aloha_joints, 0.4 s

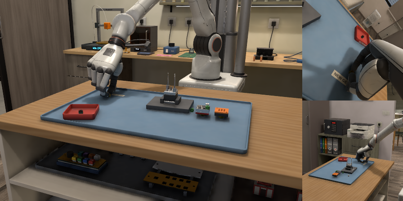R joints 26 20 107 32 24 -74, 656 -229 6, 2 -16 -99, 99 12 1, 0, tips 24 51 154, 26 79 156, 9 62 91, -14 58 82, -31 58 74. Torso joints 372. Base. Camera 1500 342 312, -87 -40 -30, -42 91 1
[0.456, 0.351, 1.861, 0.558, 0.425, -1.292, 0.00, 0.024, 0.051, 0.154, 0.026, 0.079, 0.156, 0.009, 0.062, 0.091, -0.014, 0.058, 0.082, -0.031, 0.058, 0.074, 0.372, 0.000, 0.000, 0.000]

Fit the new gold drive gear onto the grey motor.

[0.456, 0.327, 1.849, 0.497, 0.459, -1.245, 0.00, 0.025, 0.058, 0.151, 0.027, 0.073, 0.153, 0.009, 0.064, 0.089, -0.015, 0.060, 0.080, -0.030, 0.059, 0.073, 0.372, 0.000, 0.000, 0.000]
